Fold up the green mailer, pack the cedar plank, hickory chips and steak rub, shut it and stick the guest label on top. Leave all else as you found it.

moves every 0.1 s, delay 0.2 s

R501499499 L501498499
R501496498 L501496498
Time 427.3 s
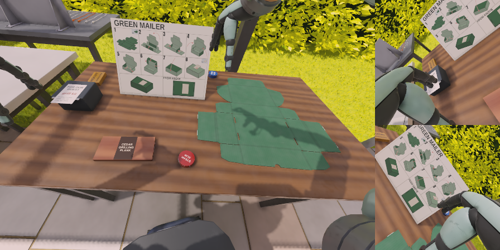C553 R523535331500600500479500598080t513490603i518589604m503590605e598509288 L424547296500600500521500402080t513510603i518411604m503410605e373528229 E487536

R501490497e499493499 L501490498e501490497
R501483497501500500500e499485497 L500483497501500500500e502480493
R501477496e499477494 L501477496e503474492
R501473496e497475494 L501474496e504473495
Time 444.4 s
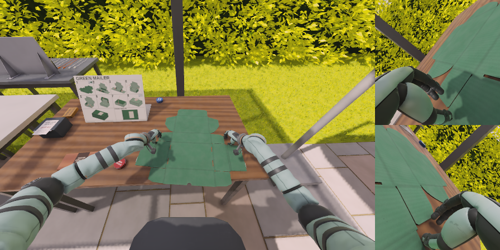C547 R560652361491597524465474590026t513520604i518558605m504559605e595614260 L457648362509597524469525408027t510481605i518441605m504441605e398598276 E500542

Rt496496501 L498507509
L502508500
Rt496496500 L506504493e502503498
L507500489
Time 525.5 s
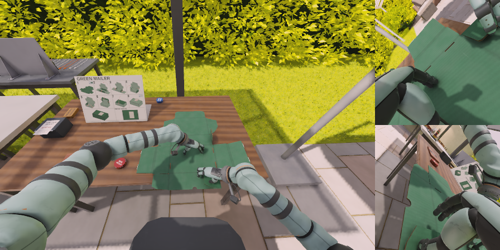C547 R521649306479597511413476543044t513511604i518568605m503568605e599618239 L509653342502600501401502488080t513509602i518412605m503410605e429588301 E500542

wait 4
Lm500505503
hold
hold
Rt500497500 Lt502498500
hold
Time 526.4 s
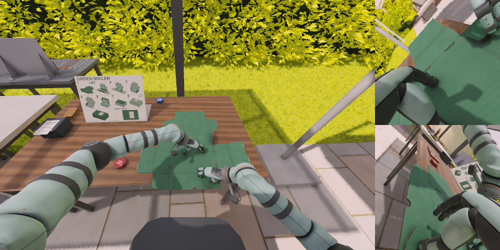C547 R521649306479597511413476543044t513511605i518568605m503568605e599618239 L509653342503600501401503487080t513509602i518412605m503410606e429588301 E500542

hold
hold
Rt500497500
Lm500505501
hold
Rt500497500
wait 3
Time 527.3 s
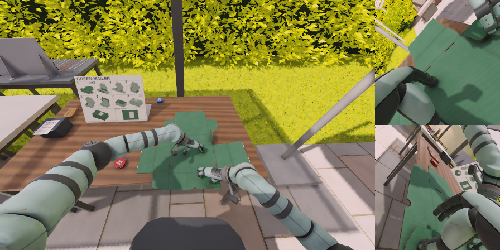C547 R521649306479597511413476543045t513511604i518568605m503568605e599618239 L509653342503600501401503487080t513509602i518412605m503410605e428588301 E500542

hold
hold
hold
hold
Lt502497501
hold
Rt499497500
hold
hold
hold
Lm500504502
hold
hold
hold
Lt503498500
hold
Rt499497501
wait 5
Lm500505503
hold
Rt500497500
hold
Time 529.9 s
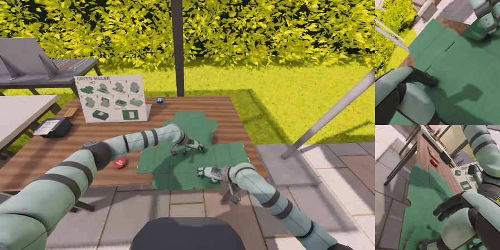C547 R521649306479597511413476543045t513511605i518568605m503568605e599618239 L509653342503600501401503488080t514509602i518412605m504410605e428588301 E500542

hold
Lm499505501
hold
hold
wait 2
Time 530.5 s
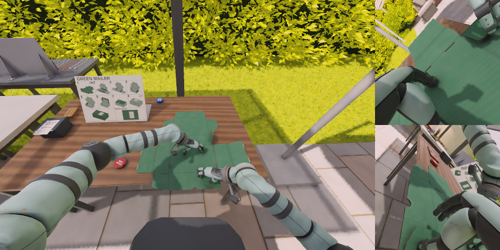C547 R521649306479597511413476543045t513511605i518568605m503568605e599618239 L509653342503600501401503488080t514509602i518412605m503410605e428588301 E500542

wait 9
Lm500504501
hold
Lt503497501
Rt499497500
Lm500504502
hold
hold
hold
hold
Lt503498500
R500494501 L495499501499499500500t500486503i500506501m500508501
R499476501 L490479503499497500500t499481503i500511501m500512501
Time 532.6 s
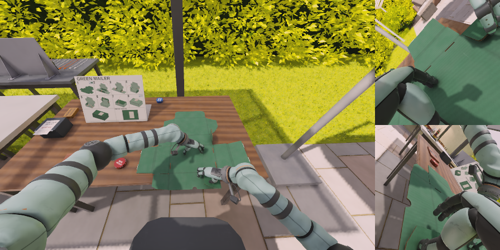C547 R521649306479597511413476543045t513510604i518568605m503568605e599618239 L509653342503600501401503488080t514509602i518412605m504410605e429588301 E500542

R499460504499500498500t500492500i500506500m500506500 L482463506500496499500t499483502i500510500m500512500e474476505
R500456508497498494500t500489500i500511500m500511500 L473461507501495497500t499489500i500506499m500511500e468476501
R498466520497495493500t501487500i500515500m500516500 L465468508501493496500t500492499i500507499m500511499
R495481539498492493500t501487499i500514500m500516500e491482557 L457476511501492495500t500491500i500510500m500512500
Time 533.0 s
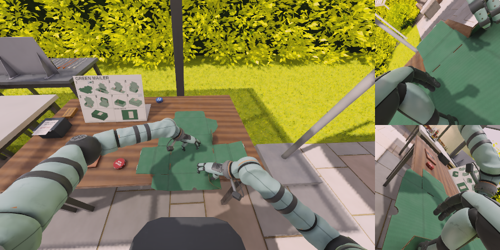C547 R520637306481598509412479543054t512505605i518571605m503571605e600616242 L502643343504600501401504483055t513491605i518424606m504422606e421582300 E500542

R492492551498490494500e482483557 L453482514501491495500t500490500i500511500m500512500
R492495555498489495500i500505499e478480554 L453483515501491495500t500491500i500511500m500512500
R492498550499489495500e476481546 L454486515501492495500t500497500i500511500m500506500
R489504540499490496500e473486537 L456490514501492495500t500497500i500506500m500506500
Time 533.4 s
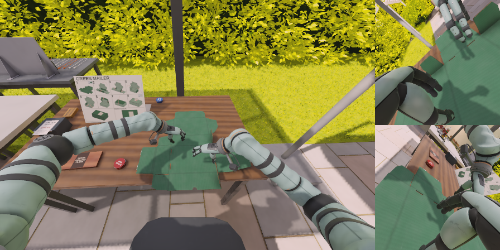C547 R519630324490599503406490532080t513491604i518587605m503588606e598608266 L484633349510599504405511471032t513481605i518435606m504437606e406577296 E500542

R485513527500491497500e471494525 L460501513501492496500t500496499i500504499m500502499
R482524513501492497500m500501500 L466515514502494496500t501484495i500509497m500506498
R480531504501492498500 L470528515502495496500t500498499i500503499m500501499
R479533502500492498500 L473537515502495496500t500494498i500506499m500503499
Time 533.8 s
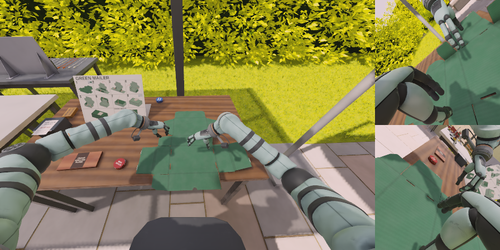C547 R514634339496600500402496518080t513490603i518589604m503589606e587602282 L466632356517598507410518460019t513476604i518444605m504443605e395576289 E500542

R484525501500495498500 L480531512502496497500t499508502i500497501m500499501
R492511499501498499500 L491515505i500497501
hold
hold
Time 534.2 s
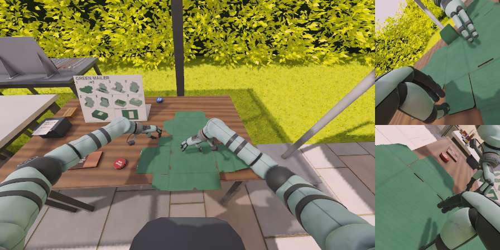C547 R506647340499600500400499508080t513490603i518589604m503590606e577604285 L456645362522597510414524455013t513473603i518447604m504445604e398587285 E500542

R502499499
hold
hold
L502499499
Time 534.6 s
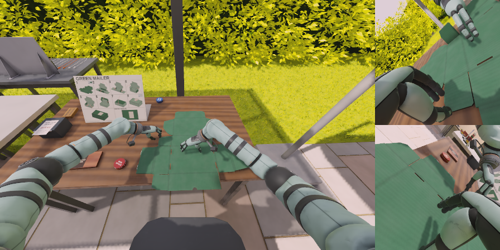C547 R506647341499600500400499508080t513490603i518589604m503590606e576605285 L456645362522597511414524455019t512477604i518445605m504445605e398588285 E500542

hold
hold
hold
R501507499 L502509498
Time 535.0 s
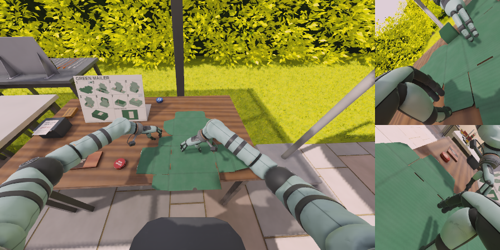C547 R506647341499600500400499508080t513490603i518589604m503590606e576605285 L457645362522597511414524456019t512477604i518445605m504445605e398588285 E500542

R501516499 L503519498
R501520499 L503516499500499500500
R501518499 L503509499
R501512499 L507503499
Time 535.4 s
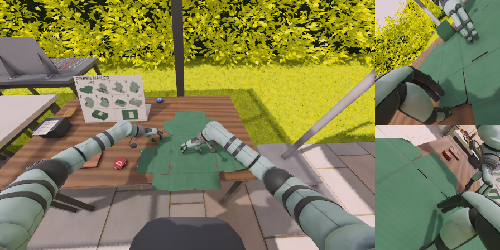C547 R506652341499600500400499508080t513490603i518589604m503590606e575606284 L457650362522597511414524455019t512477604i518445605m504445605e400590285 E500542

L511500500
L511500501
L509501502
L506502501t501498500
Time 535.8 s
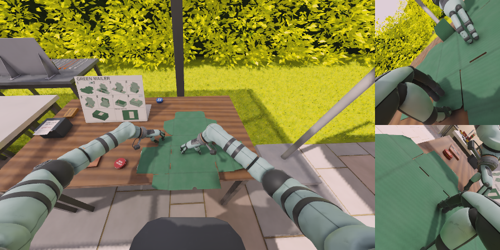C547 R505653342497600501400497508080t512489603i518589604m503589604e573607285 L460652363521597511414524455020t512478604i518445605m504445605e403592287 E500542

L504502500t502496500
Rt501502501 L503499500t503494500
Rm501502502 L503495501
Rt501503501 L505488501t504492499
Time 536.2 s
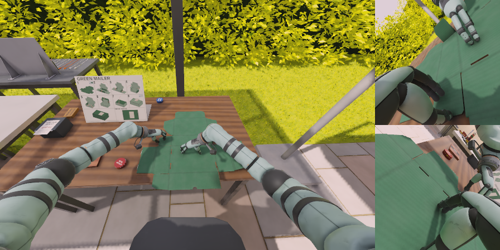C547 R506653342497600501400497508080t512488603i518589604m503589604e574607285 L462652363521597511414524455024t510481605i518445605m504445605e403592288 E500542

R502510498499499498500 L507482500t505494499i500496500m500497500e494488504
Rm499503502 L509480500500500500500t505494498i500495500m500496500
Rt500504501 L511481501499500501500t506492498m500496500
L513484502498500503500t507491498
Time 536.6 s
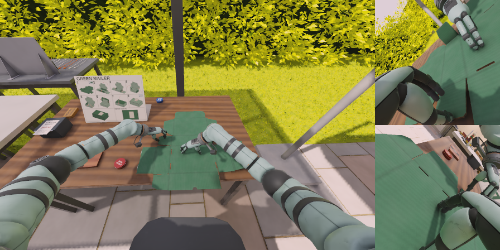C547 R506653342496600502400496508080t513488603i518589604m504589605e574607284 L463647363521597511414523455028t510484605i518443605m504443605e402589288 E500542

L515487502497500505500t507492498i500497500m500497500
Rm500503501 L516490502496500506500t507493498i500495500m500495500
Rt500504501 L517491502495500507500t508492498
L517492502495500507500
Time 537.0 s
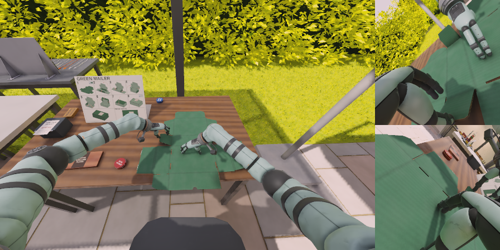C547 R506653342496600502400496508080t513488603i518589604m503589606e574607285 L467640364514599508413516454036t510488604i518439605m504439605e402582292 E500542

Rt500505501m500504500 L515494502496500506500t509492499i500497500m500496500
L506494502498499503500t509493500i500496500m500496500
R501511499t500505501 L496494501500497500500
L483500500502497495500
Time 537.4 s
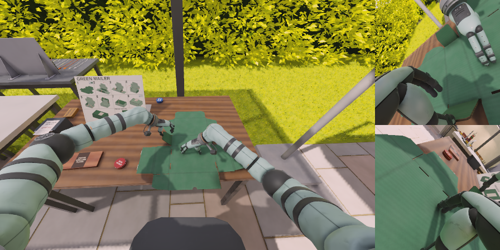C547 R506653342496600502400496508080t513489603i518589604m503590605e574607285 L472637364504600502411505454041t512488604i518434605m503434605e407576298 E500542

Rt500505501 L473508500504498492500t497503501
L471524499505499490500t494506501
L477535499506500489500
Rt499504500m500501501 L495529499505500492500t497504500
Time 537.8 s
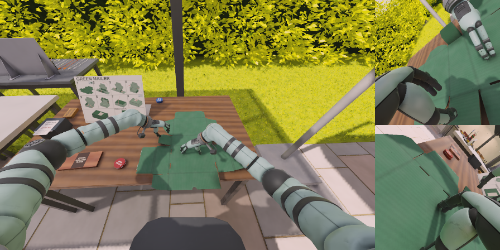C547 R506653342497600501400497508080t513490603i518589604m504591605e573607285 L464639365511599507414513451040t517485604i518432605m503432605e402578295 E500542

L514513500
L522492501501500499500t499501500e504494508
Rt499505501m499501501 L522476502e499483511
L525475501
